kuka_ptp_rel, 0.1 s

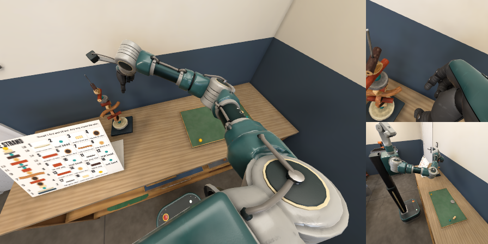R joints 70 26 -59 89 46 -76 66, 667 2 310, 5 34 -94, 99 -11 1, 22, tips 15 21 124, 15 73 126, 7 43 74, -10 40 66, -21 39 60. Torso joints 727. Base. Head -28 55. Camera 119 -35 688, 51 -27 -82, -46 -89 0

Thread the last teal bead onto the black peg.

PTP_REL {A1 -1.75, A2 2.63, A3 0.45, A4 3.64, A5 -2.13, A6 -1.95, A7 4.20}
GRIP(13.9)
